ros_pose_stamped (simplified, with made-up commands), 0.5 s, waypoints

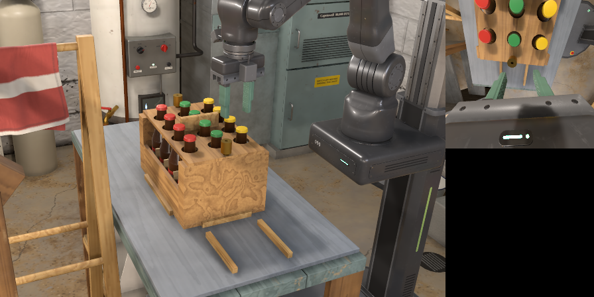R 536 108 289, 0 0 -100, -98 -19 0, 50. Base. Camera 1050 1099 741, -39 -81 -44, -90 43 3
pose: {position: {x: 0.5359, y: 0.1082, z: 0.2890}, orientation: {x: -0.773, y: 0.635, z: 0.000, w: 0.002}}
gripper: {position: 0.0498}
base: {forward: 0.0000, left: 0.0000, turn_left: 0.000}

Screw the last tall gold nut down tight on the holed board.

pose: {position: {x: 0.4902, y: 0.1085, z: 0.3116}, orientation: {x: -0.868, y: 0.496, z: -0.002, w: -0.001}}
